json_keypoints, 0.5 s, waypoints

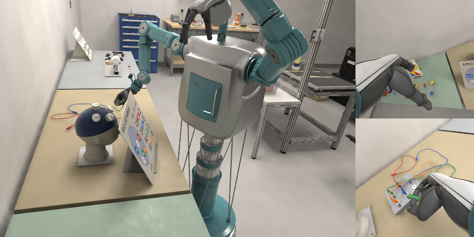R 295 -476 129, 71 37 -60, 12 -90 -42, 1, tips 18 34 106, 19 57 108, 6 45 63. L 428 194 646, 0 0 -100, -100 0 0, 96, tips 15 12 123, 21 -106 124, 4 -106 125. Base. Camera 1063 769 793, -64 -63 -45, -73 68 8
{"right": {"points": [210.1, -520.5, 200.5, 294.0, -466.4, 133.0, 296.5, -485.6, 124.1], "thumb": [18.2, 34.4, 105.7], "index": [19.1, 56.9, 107.7], "middle": [6.5, 44.6, 62.6]}, "left": {"points": [428.6, 194.3, 766.2, 370.5, 193.9, 646.3, 486.5, 194.0, 646.2], "thumb": [15.2, 12.0, 123.1], "index": [21.2, -105.7, 124.2], "middle": [4.1, -106.2, 125.3]}, "base": [0.0, 0.0, 0.000]}

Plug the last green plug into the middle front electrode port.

{"right": {"points": [242.1, -540.2, 233.8, 329.8, -462.4, 206.3, 332.0, -473.3, 189.6], "thumb": [19.0, 36.2, 104.9], "index": [19.5, 52.0, 105.3], "middle": [6.5, 44.6, 63.0]}, "base": [-0.2, -0.1, 0.000]}
